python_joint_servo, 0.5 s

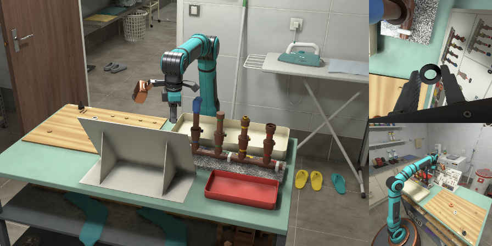R joints -31 13 71 0 95 67, 684 375 1079, 0 0 -100, 58 81 0, 31. Base. Camera 1664 1472 1811, -61 -65 -46, -73 68 2
arm.servo_j([-0.543, 0.233, 1.240, -0.005, 1.663, 1.165])
arm.gripper.move(0.031)
base.move(0.000, 0.000, 0.000)

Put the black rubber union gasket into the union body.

arm.servo_j([-0.736, 0.269, 1.118, -0.004, 1.750, 1.118])
arm.gripper.move(0.000)
